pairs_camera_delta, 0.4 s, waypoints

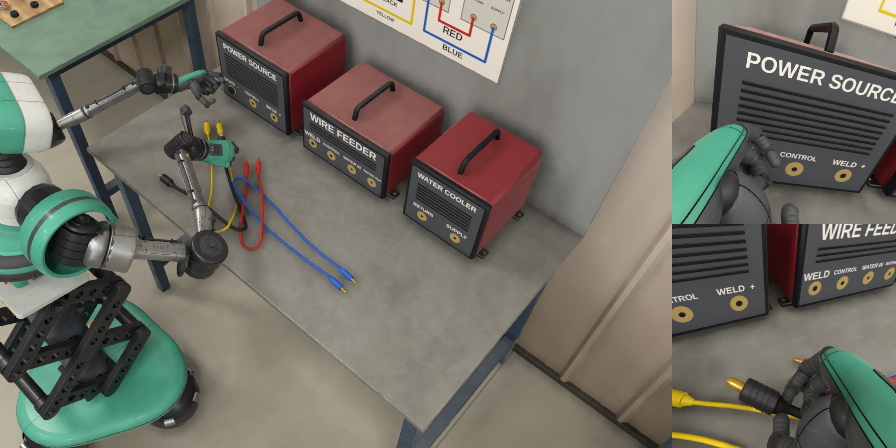R -334 -208 1864, -12 10 99, 99 -5 12, 2, tips 18 33 107, 18 55 110, 6 45 63, -10 43 56, -22 41 51. L -350 -388 1916, 76 58 30, -44 79 -42, 25, tips 16 -19 107, 17 -74 108, 6 -44 75, -10 -40 66, -22 -39 60. Base. Camera 1398, 2 -61 -79

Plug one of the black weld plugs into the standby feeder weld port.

R: position x=+80 y=+10 z=-4 rotation rx=-0.6 ry=+13.5 rz=+17.2 grip=-2 thumb thumb_x=+1 thumb_y=+9 thumb_z=-5 index index_x=+3 index_y=-13 index_z=-8 ring ring_x=+0 ring_y=+0 ring_z=+0 little little_x=+1 little_y=+0 little_z=+0 | L: position x=+0 y=+0 z=+0 grip=-1 thumb thumb_x=+0 thumb_y=+0 thumb_z=+0 index index_x=+0 index_y=+0 index_z=+0 middle middle_x=+0 middle_y=+0 middle_z=+0 ring ring_x=+0 ring_y=+0 ring_z=+0 little little_x=+0 little_y=+0 little_z=+0
